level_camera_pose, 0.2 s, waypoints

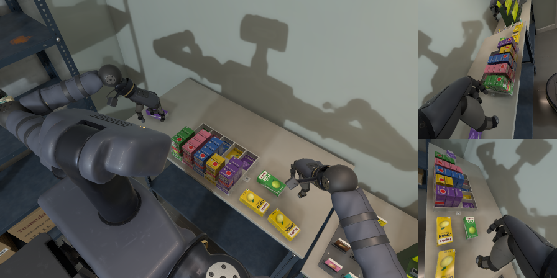R 272 709 408, 0 100 0, -10 0 99, 38, tips 15 10 124, 15 82 125, 7 44 74, -10 40 66, -21 39 59. L -221 697 683, 0 100 0, -100 0 -4, 37, tips 15 -11 124, 15 -83 125, 6 -43 74, -10 -40 66, -22 -39 59. Camera 877, -1 77 64, 100 1 0
R568677352500600500490500599038t500500500i500500500m500500500r500500500l500500500 L445674421500600500400500496037t500500500i500500500m500500500r500500500l500500500

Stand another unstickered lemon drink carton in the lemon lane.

R565680352505600500497500600037m500500499l500501499 Lm500499500r500499499l500500499
